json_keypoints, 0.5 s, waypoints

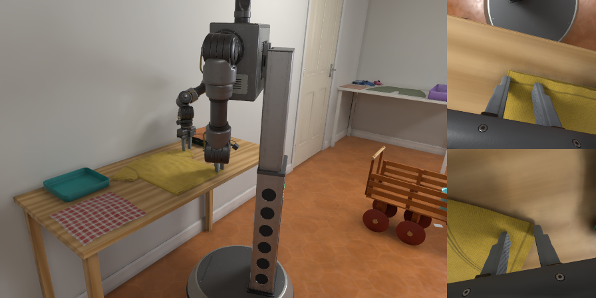R 400 -313 20, 0 0 -100, -42 -91 0, 34. L 150 -94 19, 0 1 -100, 43 90 1, 32. Base. Camera -201 1343 692, 21 -91 -36, -97 -24 3
{"right": {"points": [400.4, -312.7, 140.3, 411.6, -288.4, 20.3, 388.9, -337.3, 20.4]}, "left": {"points": [149.9, -95.0, 138.8, 161.1, -70.7, 18.9, 138.8, -117.9, 18.7]}, "base": [0.0, 0.0, 0.000]}

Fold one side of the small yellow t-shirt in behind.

{"right": {"points": [400.4, -313.1, 134.1, 411.5, -288.6, 14.1, 388.8, -337.6, 14.1]}, "left": {"points": [149.9, -95.1, 133.1, 161.1, -70.9, 13.2, 138.8, -118.1, 12.9]}}
